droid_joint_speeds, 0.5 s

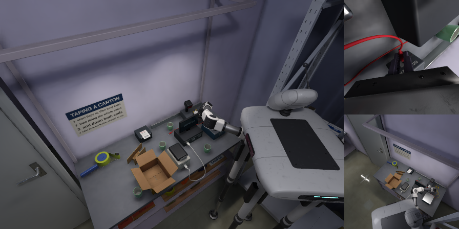R joints -81 102 112 95 113 79 134, 654 448 41, -4 56 -82, -43 74 53, 11. Torso joints 637. Base. Camera -581 551 1253, 73 5 -68, 6 -100 -1

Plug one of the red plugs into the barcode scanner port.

[0.00, 0.01, -0.01, 0.00, -0.01, 0.00, 0.01, 1.00, 0.000, 0.000, 0.000, 0.000]
